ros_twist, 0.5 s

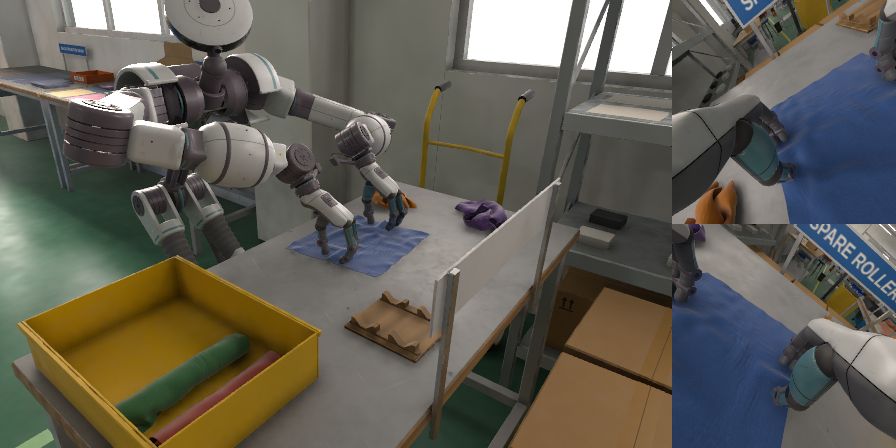R 695 -92 870, 0 -1 -100, 100 8 0, 42, tips 22 26 153, 30 89 154, 6 88 154. L 678 140 871, -1 0 -100, -100 -9 1, 42, tips 21 -27 153, 29 -89 154, 6 -89 154. Base. Camera 1386 -961 1465, -56 71 -42, 78 62 1

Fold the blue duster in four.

right_twist: {linear: {x: -0.001, y: -0.001, z: 0.000}, angular: {x: 0.00, y: 0.00, z: 0.00}}
right_gripper: {position: 0.030}
right_thumb: {thumb_x: 0.000, thumb_y: 0.007, thumb_z: 0.000}
right_index: {index_x: 0.000, index_y: -0.008, index_z: 0.000}
right_middle: {middle_x: 0.000, middle_y: -0.013, middle_z: 0.000}
left_twist: {linear: {x: 0.000, y: 0.000, z: 0.000}, angular: {x: 0.00, y: 0.00, z: 0.00}}
left_gripper: {position: 0.028}
left_thumb: {thumb_x: 0.000, thumb_y: -0.010, thumb_z: 0.001}
left_index: {index_x: 0.002, index_y: 0.011, index_z: 0.000}
left_middle: {middle_x: 0.000, middle_y: 0.012, middle_z: 0.000}
cmd_vel: {linear: {x: 0.000, y: 0.000}, angular: {z: 0.000}}
